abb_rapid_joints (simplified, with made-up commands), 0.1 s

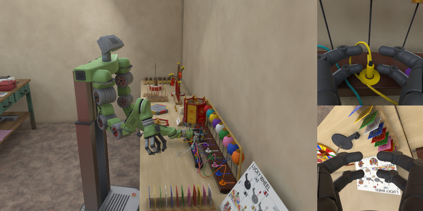R joints 40 4 73 64 125 141 12, 492 -545 302, 40 -34 -85, 33 92 -21, 22, tips 18 -19 131, 18 19 130, -18 19 131, -18 -19 131. L joints -5 1 13 70 75 19 9, 700 210 62, 98 19 -7, 20 -98 4, 24, tips 19 21 131, 18 -20 131, -18 -20 131, -18 20 131. Torso joints 649. Base. Camera 738 -1773 1019, -18 92 -34, 98 19 0
T_ROB_R: MoveAbsJ [40.1,4.3,72.7,63.7,125.4,140.7,12.1], v10, fine, tool0;
T_ROB_R: g_MoveTo 21.5;
T_ROB_R: Set_thumb [18.3,-18.8,130.7];
T_ROB_R: Set_index [18.4,18.7,130.4];
T_ROB_R: Set_middle [-18.4,18.8,130.8];
T_ROB_R: Set_ring [-18.4,-18.6,130.6];
T_ROB_L: MoveAbsJ [-5.4,0.6,12.8,69.9,75.0,19.4,8.8], v10, fine, tool0;
T_ROB_L: g_MoveTo 24.5;
T_ROB_L: Set_thumb [18.7,20.7,130.6];
T_ROB_L: Set_index [18.4,-19.7,130.8];
T_ROB_L: Set_middle [-18.4,-20.1,130.7];
T_ROB_L: Set_ring [-18.4,19.9,130.8];
Set_torso [649.0];
Set_base [0.0,0.0,0.0];

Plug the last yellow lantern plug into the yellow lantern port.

T_ROB_R: MoveAbsJ [40.2,4.2,72.7,63.9,125.4,140.6,12.1], v10, fine, tool0;
T_ROB_R: g_MoveTo 21.4;
T_ROB_R: Set_index [18.4,18.7,130.1];
T_ROB_R: Set_middle [-18.4,18.5,130.7];
T_ROB_R: Set_ring [-18.4,-19.2,130.2];
T_ROB_L: MoveAbsJ [-5.1,-1.4,13.8,71.2,75.9,19.0,8.0], v80, fine, tool0;
T_ROB_L: g_MoveTo 21.1;
T_ROB_L: Set_thumb [18.7,18.4,130.6];
T_ROB_L: Set_index [18.4,-19.4,131.0];
T_ROB_L: Set_middle [-18.4,-20.7,130.6];
T_ROB_L: Set_ring [-18.4,19.0,131.2];
Set_base [-0.1,0.0,0.0];
